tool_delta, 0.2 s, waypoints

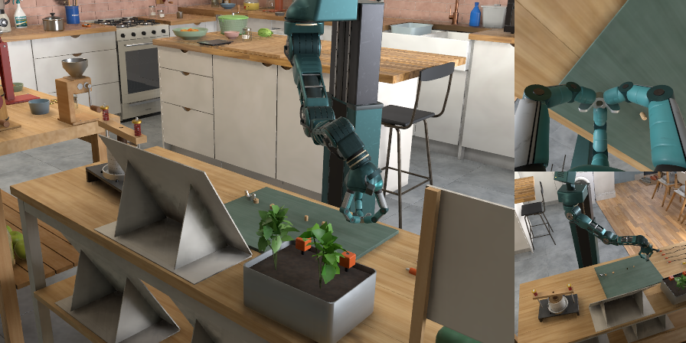R 272 656 1418, 0 100 -6, -87 3 49, 13, tips 0 -15 136, 12 7 136, -14 8 137. Base. Camera 713, 0 34 94, 100 0 0

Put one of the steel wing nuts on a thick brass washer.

R508548470500501509487t500504498i494496496m508495495 B500500500
